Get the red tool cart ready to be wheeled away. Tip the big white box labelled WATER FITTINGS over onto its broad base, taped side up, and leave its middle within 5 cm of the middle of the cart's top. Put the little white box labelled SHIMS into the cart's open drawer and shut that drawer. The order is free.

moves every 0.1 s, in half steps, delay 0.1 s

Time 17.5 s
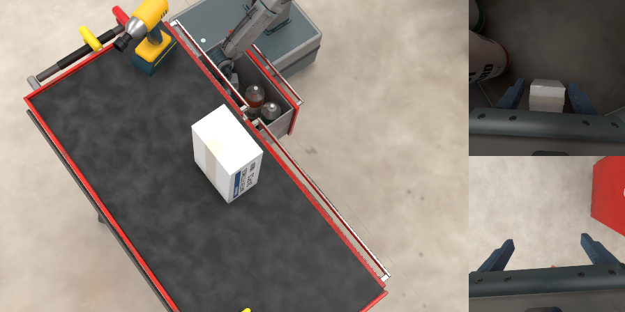C570 R339888555500600500557500418110e408867603 L497999492503597474401500488071e551904549

L502364502
L500354502
L500348502
L500346500
L502346500498500500500
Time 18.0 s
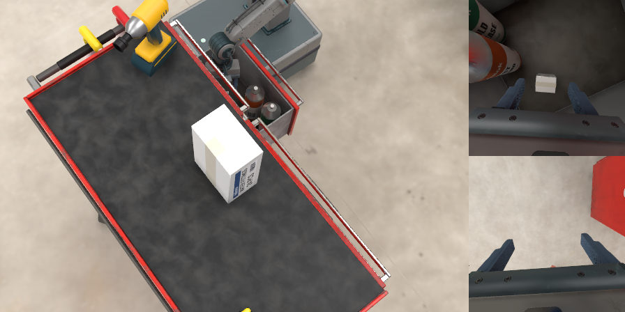C570 R339888555500600500557500418110e408867603 L497987492503597474401500488071e565902555

L506350499496500498500
L518368498485506494500
L527394491473510491500
L525442475461512493500
L513482460453512498500
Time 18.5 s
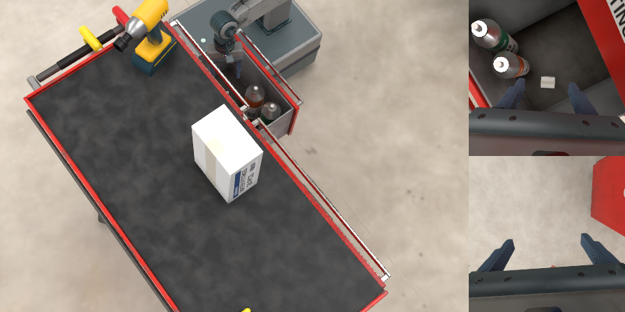C570 R339888555500600500557500418110e408867603 L500964491505594465400502492071e571900559

L507504455452514502500
L512504464452518504500
L543492493458522503500
L582482524464522502500
L611478551472522501500
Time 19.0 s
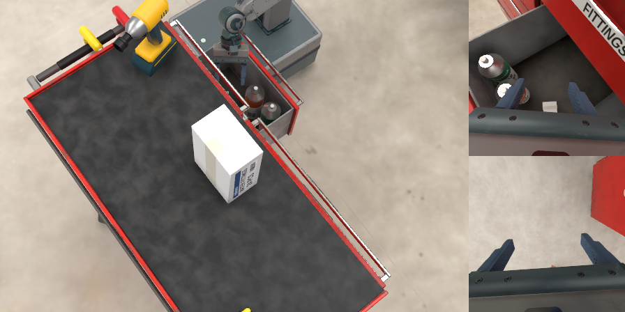C570 R339889555500600500557500418110e408867603 L504964484498578438400500503071e576898567

L623478566480520500500
L624482574486520502500
L622486578492518501500
L623494582496520502500
L619502586500522502500
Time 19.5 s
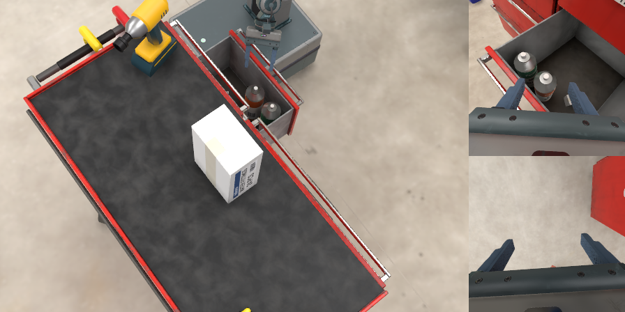C570 R339888555500600500557500418110e408867603 L531960499487570430402500518071e604878582

L613526585506524501500
L602552576508526501500
L574586547510526499500
L542608517508524497500
L502600486505518495500
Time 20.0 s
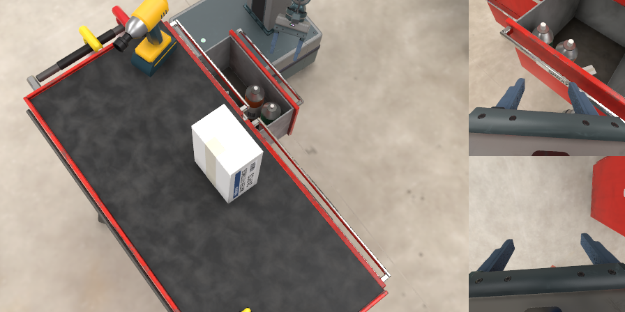C570 R339888555500600500557500418110e408867603 L549972512475573436406499535071e615867582

L474576469
L453542461
L442518457
L429504446
L409500432
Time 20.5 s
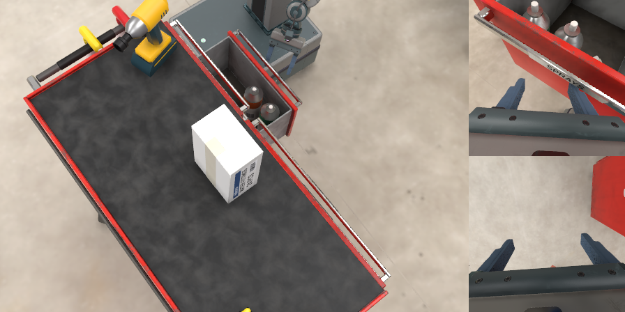C570 R339888555500600500557500418110e408867603 L542982506474574438408500540071e609875576

L396498422
L389498417
L387496415
L389494417
L389494417
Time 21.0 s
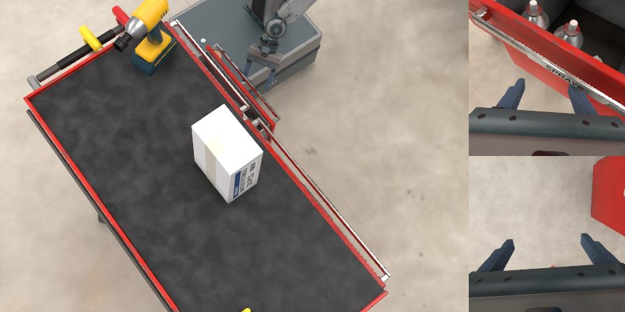C570 R339888555500600500557500418110e408867603 L522983491474575439408500540071e598887568

L389492417
L396492422
L405492429
L423490445
L443490459
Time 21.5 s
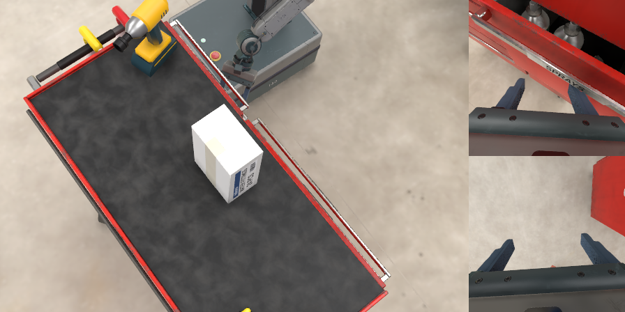C570 R339888555500600500557500418110e408867603 L501983475475575439408501539071e581897557

L465490476
hold
L494492499
hold
hold
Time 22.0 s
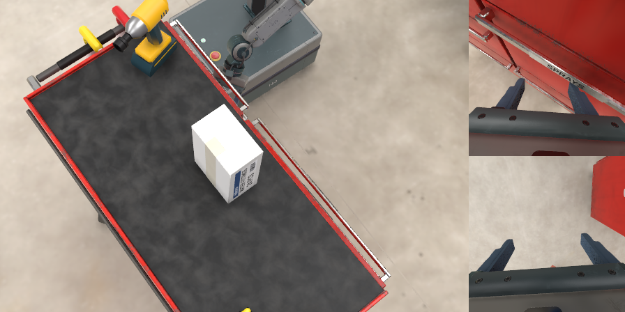C570 R339888555500600500557500418110e408867603 L495982471474574438408500539071e575899553

hold
hold
L518492512
L536484528
L564474549
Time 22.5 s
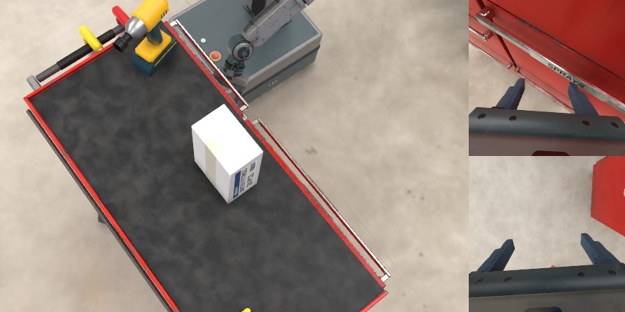C570 R339889555500600500557500418110e408867603 L496981471474574438408500539071e575899553

L584462562498500500503
L592440559498496498500
L586414546496492498507
L565388518492488497500
L544368497489484495504
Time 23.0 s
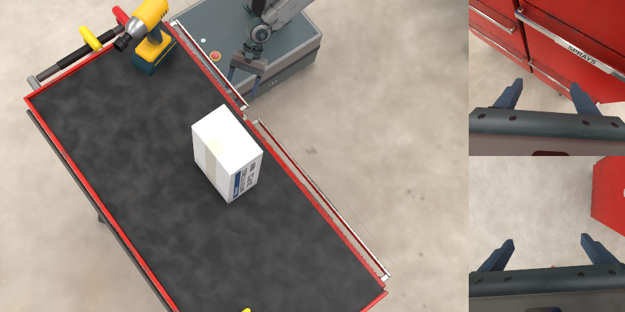C570 R339888555500600500557500418110e408867603 L512971482476574437407501537078e591891561

L528356481487482494500
L521352473487480494504
L521350471485480494500
L520348469483478494504
L522348467479478494500
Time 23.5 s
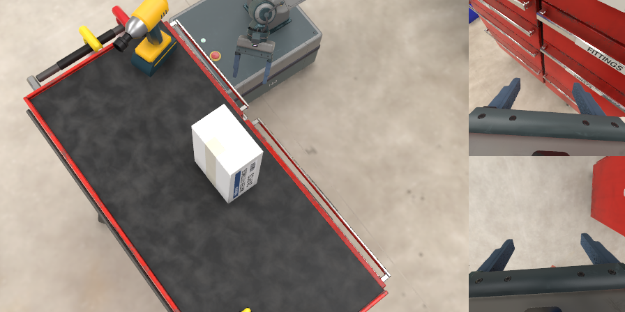C570 R339888555500600500557500418110e408867603 L518942478487569429403507525090e602885560

L524348465477476495504
L527350460477474495500
L525350457475472495505
L520352449473472495500
L509354442473472495504
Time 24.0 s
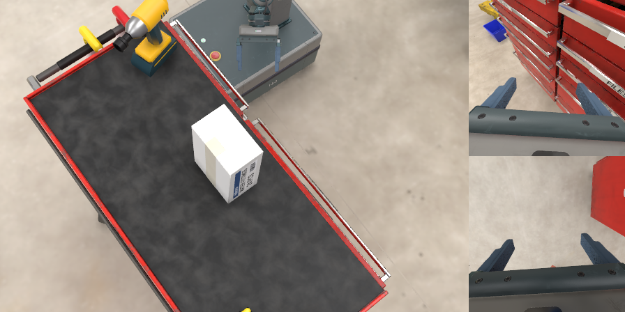C570 R339888555500600500557500418110e408867603 L523912470502557418401513507099e606882549

L494360434473474497500
L477366430474476499504
L463372426476478503500
L453376425478482505500
L446378424481486506500
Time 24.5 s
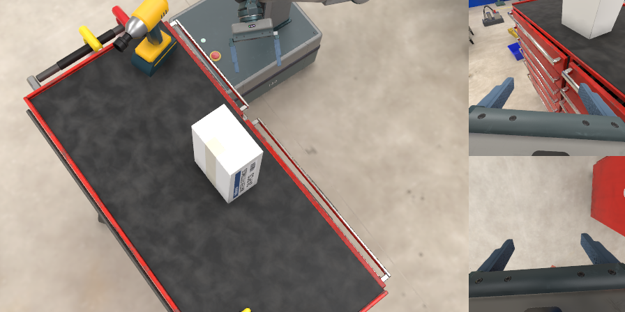C570 R339888555500600500557500418110e408867603 L520885456517542411402513487107e596887530

L444380424483488506503
L444382424483488506500
L446380424485488508500
L448380424485488508500
L450380423487486510500
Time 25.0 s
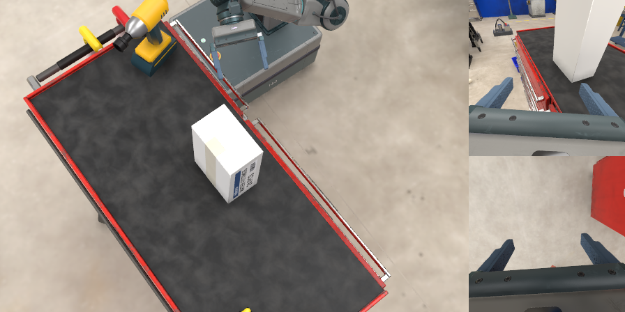C570 R339888555500600500557500418110e408867603 L508862440524533409403507477110e573891509

L454380421487484510500
L458380418489484509500
L461384414491482509500
L467390409493478507500
L470402401497474506500
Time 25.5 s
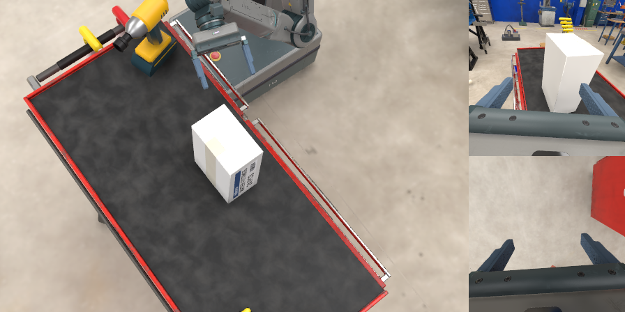C570 R339888555500600500557500418110e408867603 L499839422533528410406499466110e548885490

L473416392500470504500
L474436386502468502500
L476458386504468500500
L482478403506472497500
L487490427506478497500
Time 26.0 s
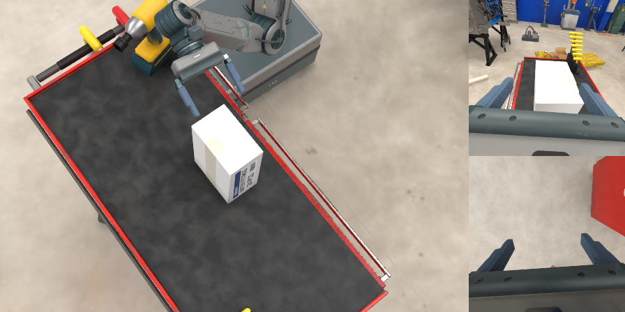C570 R339888555500600500557500418110e408867603 L493825398553530420417498444110e521870476

L493496459
hold
hold
hold
hold
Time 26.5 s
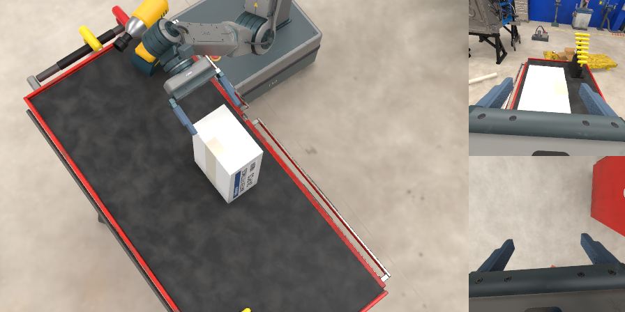C570 R339888555500600500557500418110e408867603 L492824392557531424420500440110e517866474

hold
hold
hold
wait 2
L502516504
L504538500
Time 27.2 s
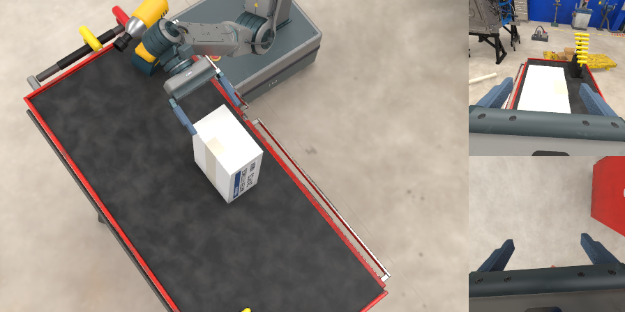C570 R339888555500600500557500418110e408867603 L492825392557531424420500440110e517866474

L505564495
L509578493
L513588488
L514590484
L516590482
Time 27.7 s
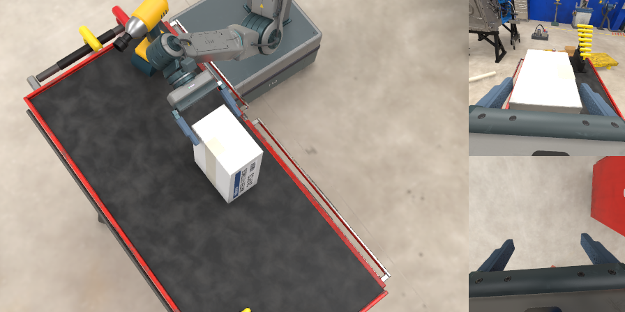C570 R339888555500600500557500418110e408867603 L494841390557531424420500440110e523872478

L516590484
L514590486
L513590488
L509580491
L507564495
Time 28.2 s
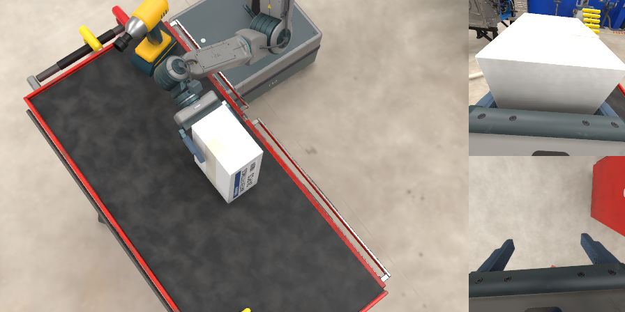C570 R339888555500600500557500418110e408867603 L496858386557531424420500440110e529876481

L504540498
hold
hold
L502498504500500500460
L502496504500500500460
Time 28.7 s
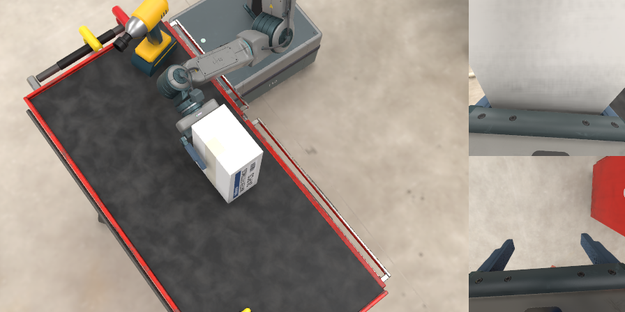C570 R339888555500600500557500418110e408867603 L497865385557531424420500440110e531878483

L502496504500500500460
L500496504500500500460
L500496502500500500490
L500496502500500500490
L500492502500500500490
L500476502500500502500
L498458500499500506500
L493444493496502517500
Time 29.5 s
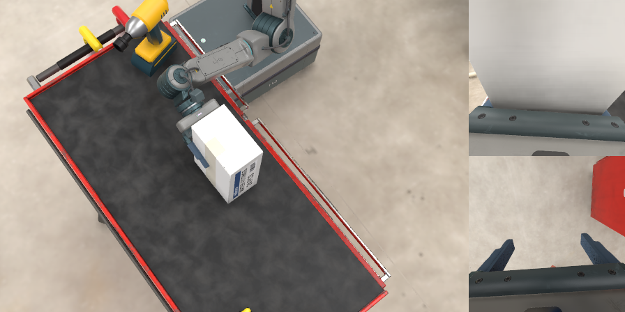C570 R339888554500600500557500418110e408867603 L497865385557532424420500440095e531878483

L487438490491502529500
L484444488488500538500
L480446488487500544500
L480456484489500546500
L479464480489502546500
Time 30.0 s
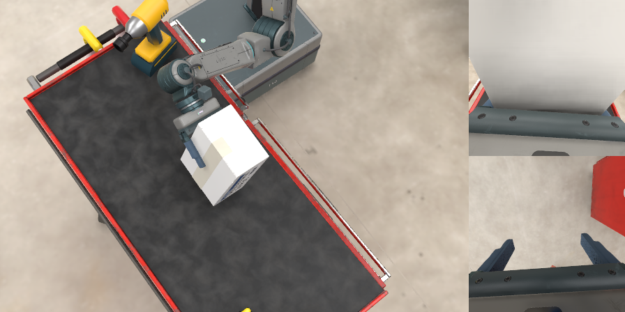C570 R339888554500600500557500418110e408867603 L494857382548542423422479441095e531873477

L481474478489502546500
L481478480487502546500
L482480482487500546500
L482482484489500546500
L482486484489502546500
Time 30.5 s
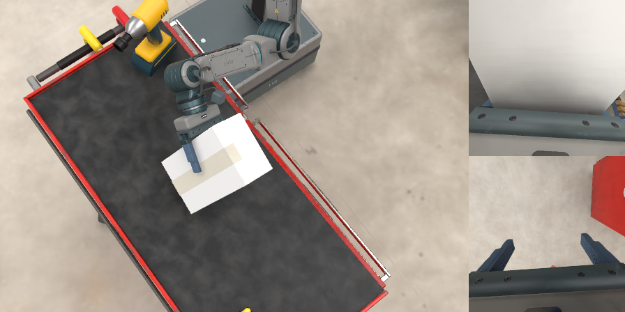C570 R339888554500600500557500418110e408867603 L489854375529552420436448443095e535868472

L482492482489502546500
L482500482489502546500
L481502480489500546500
L482506482489500546500
L482510482489500546500
